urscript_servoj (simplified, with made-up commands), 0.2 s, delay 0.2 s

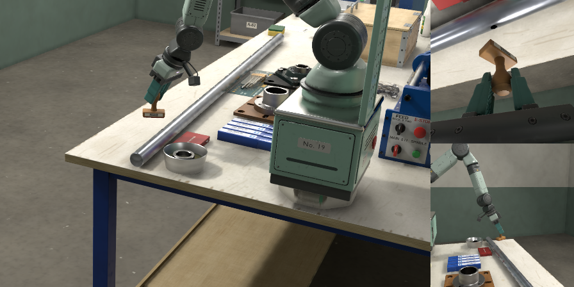R joints -4 43 -12 120 -33 -12 39, 506 -85 890, 46 -6 -89, 13 99 0, 29. Camera -327 1616 1543, 33 -86 -38, -92 -38 7
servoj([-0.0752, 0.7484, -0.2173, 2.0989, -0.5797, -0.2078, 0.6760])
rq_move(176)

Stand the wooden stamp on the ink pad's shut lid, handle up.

servoj([-0.1795, 0.7477, -0.3907, 2.3848, -0.4556, -0.4779, 0.5866])
rq_move(254)
